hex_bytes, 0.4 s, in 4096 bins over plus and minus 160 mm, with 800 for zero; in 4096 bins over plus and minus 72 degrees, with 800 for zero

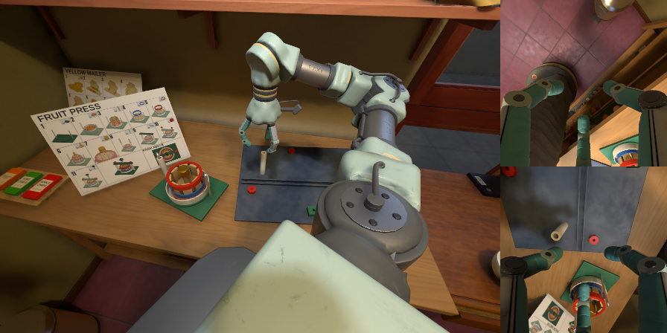R 37 367 456, 0 100 0, -49 -1 -87, 64, tips 0 -40 146, 35 20 146, -35 20 146. L -531 365 -10, 0 100 0, -86 0 51, 60, tips 0 38 147, 33 -19 147, -33 -19 146. Base. Head -49 46. Camera 583, 0 72 69, 100 0 0

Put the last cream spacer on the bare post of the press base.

7645CD9D18027FC7348C3800800800800800800800800800800800800800800800935800800800800800800800800800800800800800800
